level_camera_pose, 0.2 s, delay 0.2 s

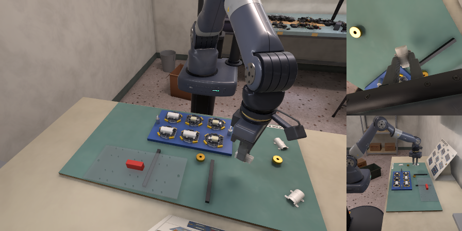R 173 381 310, 0 100 -1, -65 0 -76, 21. Base. Camera 476, -2 63 77, 100 3 0
R543595327500600499435500424021 B500500500

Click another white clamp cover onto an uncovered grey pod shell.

R538595358501600500459500409000
